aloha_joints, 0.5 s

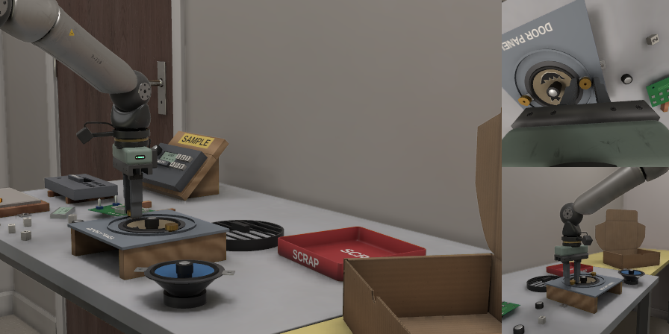R joints 19 7 35 115 -5 59 32, 435 96 77, 0 0 -100, 24 97 0, 31. Torso joints 361. Camera -320 -1270 408, 60 79 -16, 80 -60 0
[0.334, 0.129, 0.619, 2.006, -0.089, 1.029, 0.565, 0.28, 0.361]

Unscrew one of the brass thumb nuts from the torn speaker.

[0.226, 0.122, 0.501, 2.005, -0.069, 1.032, 1.587, 0.28, 0.361]
